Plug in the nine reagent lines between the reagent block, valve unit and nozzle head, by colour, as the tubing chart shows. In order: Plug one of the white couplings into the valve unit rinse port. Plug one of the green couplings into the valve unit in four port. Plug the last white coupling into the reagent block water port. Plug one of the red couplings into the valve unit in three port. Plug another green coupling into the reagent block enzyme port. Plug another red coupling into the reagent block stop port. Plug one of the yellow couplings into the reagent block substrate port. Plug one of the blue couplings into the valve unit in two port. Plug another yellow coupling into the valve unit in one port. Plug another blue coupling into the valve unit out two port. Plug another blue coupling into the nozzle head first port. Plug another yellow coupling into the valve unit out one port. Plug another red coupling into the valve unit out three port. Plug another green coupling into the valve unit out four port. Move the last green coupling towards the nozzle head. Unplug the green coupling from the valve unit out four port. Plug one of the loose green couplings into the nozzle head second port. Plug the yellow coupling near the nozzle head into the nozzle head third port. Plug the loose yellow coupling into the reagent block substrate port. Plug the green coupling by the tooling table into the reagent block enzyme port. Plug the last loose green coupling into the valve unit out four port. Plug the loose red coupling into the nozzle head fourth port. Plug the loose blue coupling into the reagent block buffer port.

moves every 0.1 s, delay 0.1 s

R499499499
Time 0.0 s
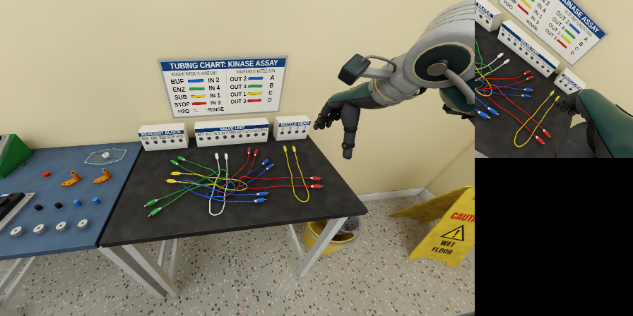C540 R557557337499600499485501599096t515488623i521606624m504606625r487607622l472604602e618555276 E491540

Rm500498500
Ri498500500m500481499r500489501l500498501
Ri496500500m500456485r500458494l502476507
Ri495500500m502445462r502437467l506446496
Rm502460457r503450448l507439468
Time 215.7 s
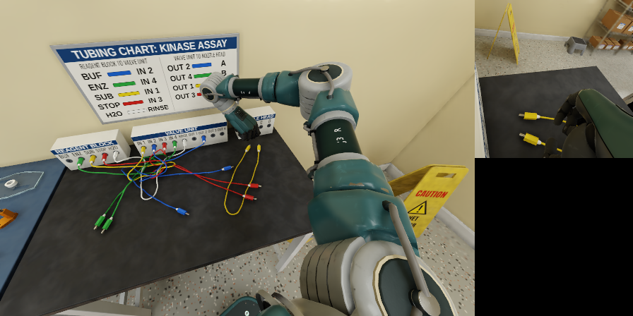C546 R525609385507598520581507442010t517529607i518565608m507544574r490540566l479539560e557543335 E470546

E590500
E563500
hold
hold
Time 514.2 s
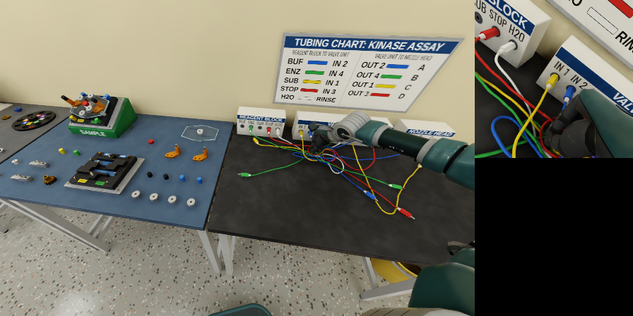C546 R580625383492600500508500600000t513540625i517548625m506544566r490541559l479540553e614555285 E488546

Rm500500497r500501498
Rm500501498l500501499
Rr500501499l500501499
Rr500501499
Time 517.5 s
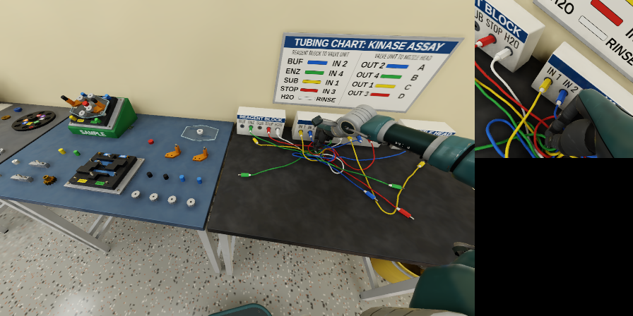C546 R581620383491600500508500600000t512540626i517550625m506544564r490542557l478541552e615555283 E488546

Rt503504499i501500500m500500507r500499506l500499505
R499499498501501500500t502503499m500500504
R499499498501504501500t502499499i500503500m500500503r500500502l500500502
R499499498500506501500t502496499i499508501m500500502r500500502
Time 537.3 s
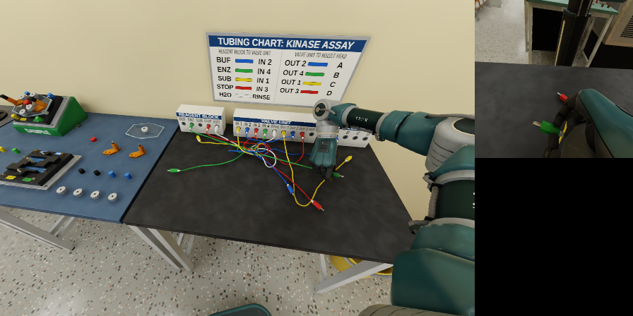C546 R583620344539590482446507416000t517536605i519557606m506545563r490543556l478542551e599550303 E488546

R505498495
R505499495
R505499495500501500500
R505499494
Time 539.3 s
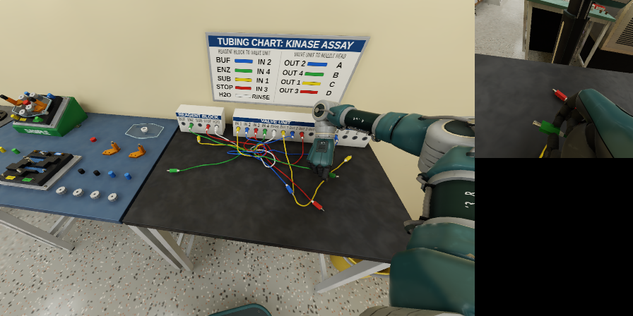C546 R578623348529594483447501415000t518536606i519557607m506545563r490543556l478542551e595553307 E488546

R483511510501498507500t503508497i502492496r500501499
R488512507501499505500
R493512503
R497511500500500501500
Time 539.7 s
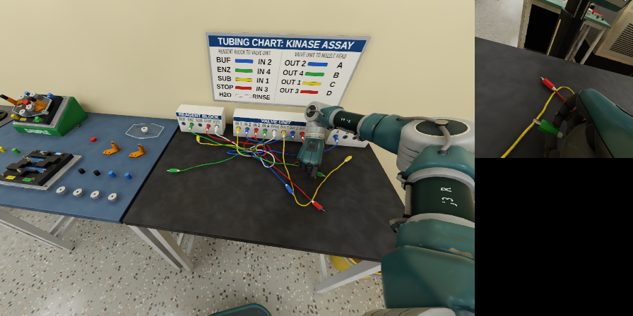C546 R572629352521597484449497414002t520535607i520557607m506545562r490544555l478543550e590557310 E488546

R499509499
R499508499
R499505499
hold
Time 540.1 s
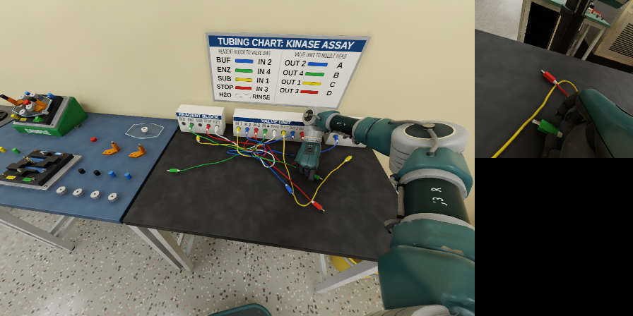C546 R571633352520597484449497414002t520534607i520557607m506545562r490544555l478543550e589559311 E488546

hold
hold
hold
hold
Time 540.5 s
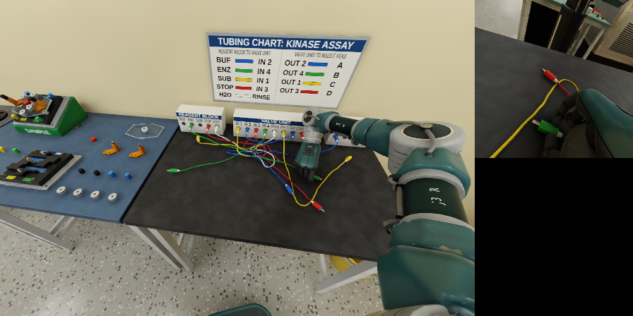C546 R571633352520597484449497414002t520534607i520557607m506545562r490544555l478543550e589559311 E488546

hold
hold
hold
hold
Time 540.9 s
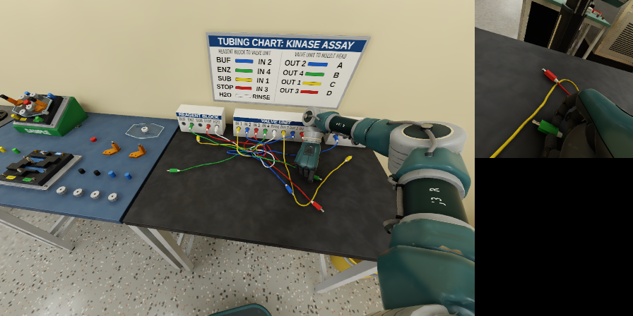C546 R571633352520597484449497414002t520534607i520557607m506545562r490544555l478543550e589559311 E488546

hold
Rm500500501r500499501l500499501
Rt500504498i500496498r500499500
Rt500499500i500500501m500500499r500501500l500501500
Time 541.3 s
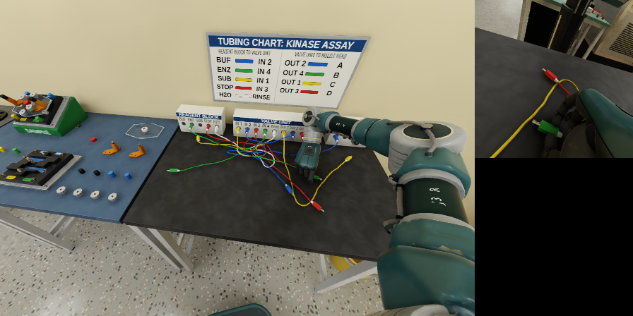C546 R571633352520597484449497414002t520534607i520557607m506545562r490543556l478542551e589559311 E488546

Rt500499500i500501500m500500499r500501499l500501499
Rt500499500i500502500
Rt500498500i500502499
Rt500496500i500504499m500500501r500500501l501499501
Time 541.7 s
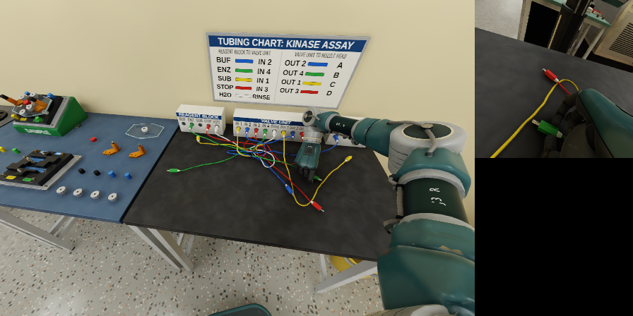C546 R571633352520597484449497414005t520532607i520559608m506545561r490544555l477543550e589559311 E488546

Rt500496500i500504500
Rt499498499i499503500m500499505r500499502l501498502
Ri498502501m500499506r500497504l501497503
Rt498501499m500500506r500497507l500498505
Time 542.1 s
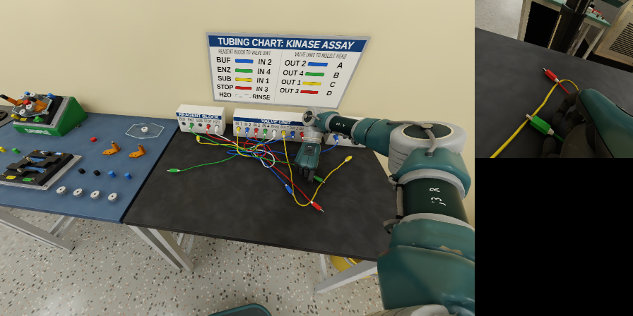C546 R571633352520597484449497414010t519529607i519563607m506544565r490543557l478541552e589559311 E488546

Rm500500506r499499505
Rm500500505r500500502l500500502
Rm500499504r500500502l501500502
Rm500499503
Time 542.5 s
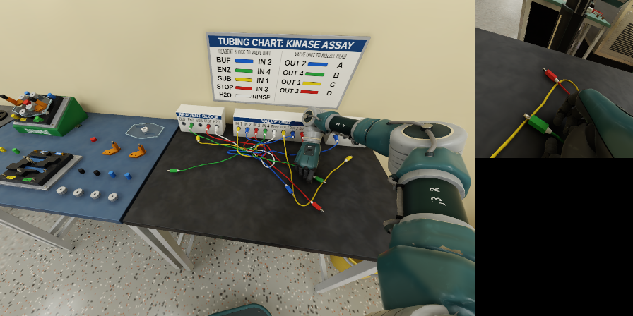C546 R571633352520597484449497414010t518529606i518564608m506544572r490541562l478539556e589559311 E488546

R499493499r500500502
R499486499m500500501r500500502l500500502
R493478499500494500500
R483473499501485499500l500500502
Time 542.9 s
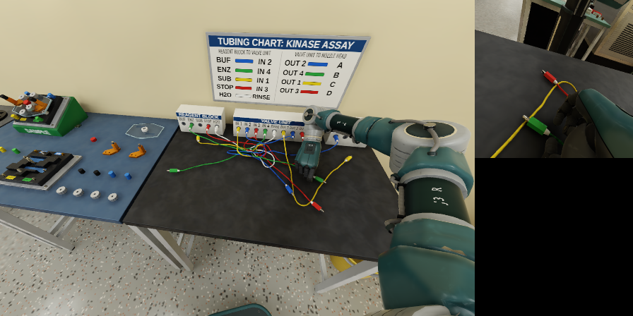C546 R571629352521597484450497414009t518529606i518564608m506543574r490541565l479539558e590556310 E488546

R469473500501474499500
R458477500501464499500e475484515
R453481500501459499500e469482517
R452483500501458499500e464477517
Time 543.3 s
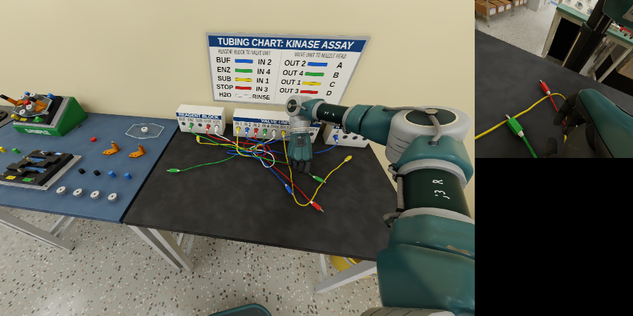C546 R557619353526597496490499400009t517529606i518564608m506543574r490541565l479539560e581549316 E488546

R453486500501458499500e464478514
R453487501501457499500e465483512
R453490501501457500500e468486509
R453491501501458500500e465480507
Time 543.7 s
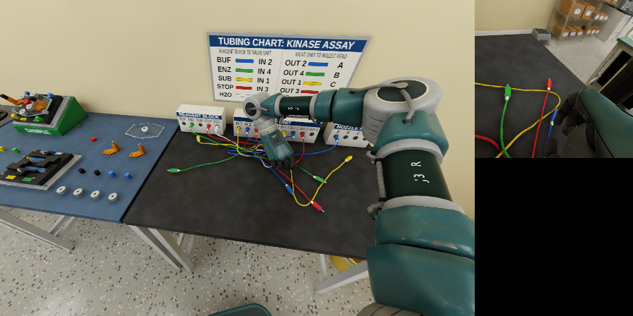C546 R538613355523596514551500414009t517529606i518564608m506543574r490541565l479539560e567540321 E488546

R454493500501458500500e466477504
R453494501501458501500
R453497501501458501500
R453499502501458501500
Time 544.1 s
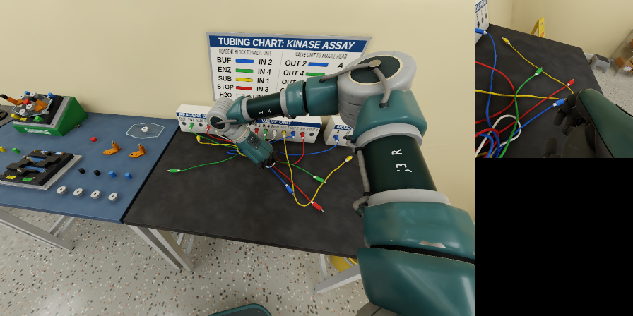C546 R518611356510596526592502460009t517529606i518564608m506543574r490541565l479539560e554533322 E488546

R453500502501457502500
R453502502501457502500
R453504502501458502500
R453505502500458501500
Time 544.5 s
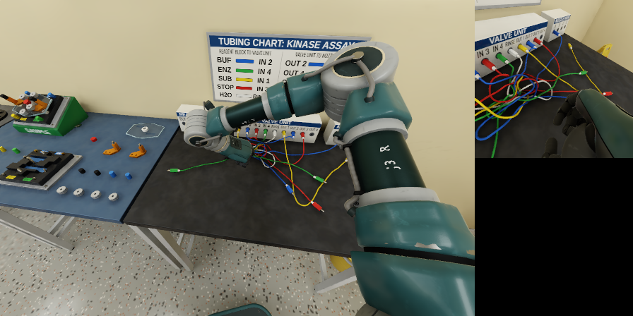C546 R497612358490596527597503522009t517529606i518564608m506543574r490541565l479539560e548531322 E488546

R453507503500458502500
R453509503500457502500
R454510503500458502500
R456512503500460502500
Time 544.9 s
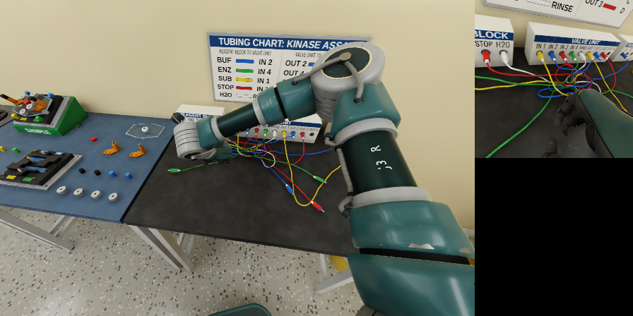C546 R477615359475596515566505575009t517529606i518564608m506543574r490541565l479539560e545533323 E488546

R458513503499463502500
R461513503499465502500
R468512502500471502500
R476509502500479502500
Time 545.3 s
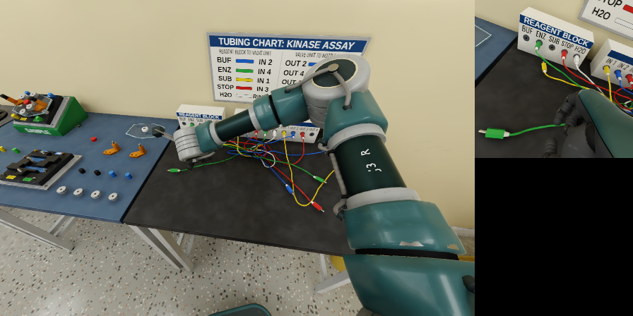C546 R459620360470595499517507598009t517529606i518564608m506543574r490541565l479539560e543538324 E488546

R486505501500488501500
hold
hold
hold
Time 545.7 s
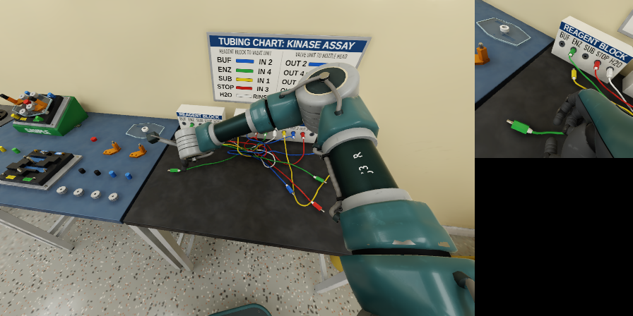C546 R454622360470595494502507600009t517529606i518564608m506543574r490541565l479539560e543539324 E488546

hold
hold
R500501500
hold
hold
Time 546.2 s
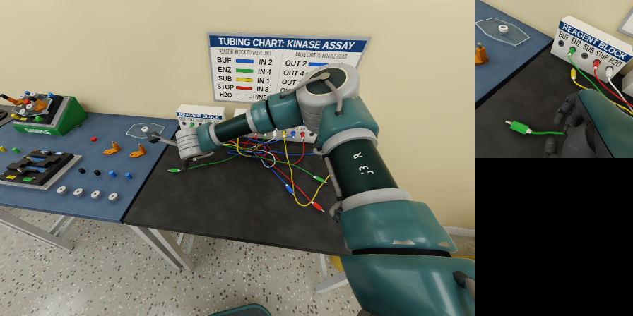C546 R454623360469595494502507600009t517529606i518564608m506543574r490541565l479539560e543540325 E488546

hold
R489503498500499500500
R479507497500498500500e486514502
R472512497500497500500e481524503
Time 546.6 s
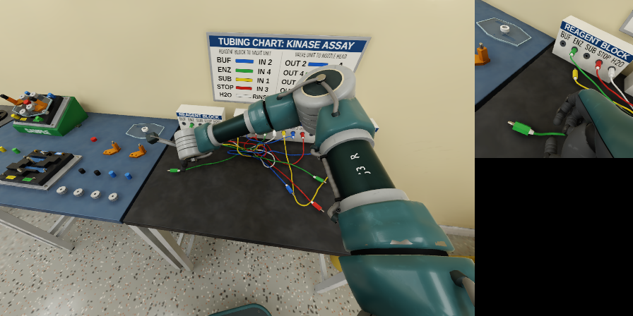C546 R450624360469595494501507600009t517529606i518564608m506543574r490541565l479539560e539542325 E488546

R473515498500497500500
R482517498
R492517498
R499514499
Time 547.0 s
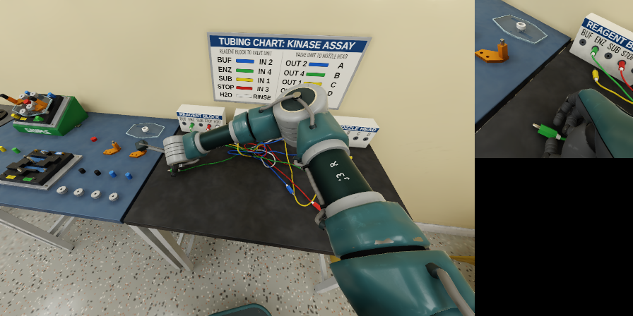C546 R443631360470595492498507600009t517529606i518564608m506543574r490541565l479539560e533550325 E488546

R500510499
R500505499
Ri499501500
Ri499501501
R500502498500500500500
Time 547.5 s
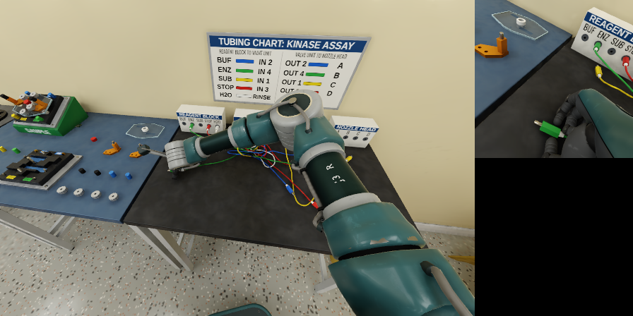C546 R443634360469595493498507600009t517529606i518564607m506543574r490541565l479539560e533552326 E488546

R500502498
hold
Rt500503500i500498501
Rt500505500i500496501
R500503498
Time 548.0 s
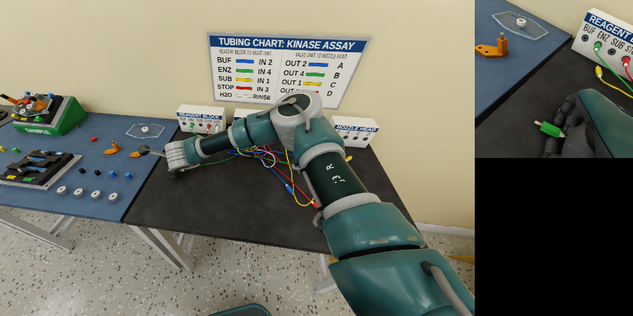C546 R443634360469595493498506600007t517531606i518563607m506543574r490541565l479539560e533552326 E488546

Ri500496500
Rt500497500i500498501
Rt501505497i501494497m500500499r500500499l500500499
Rt502513492i503488493m500500497r500500497l500500497
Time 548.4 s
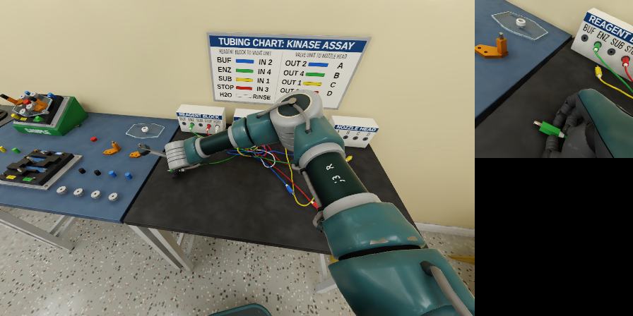C546 R443634360469595494498506600004t518532606i518560607m506543574r490541565l479539560e533552326 E488546

Rt502520489i503484490m500500497l501500497
Rm500500497r500500497
Rt502518490i501484492m500500497r500500497l501501498
Rm500500497l501500498
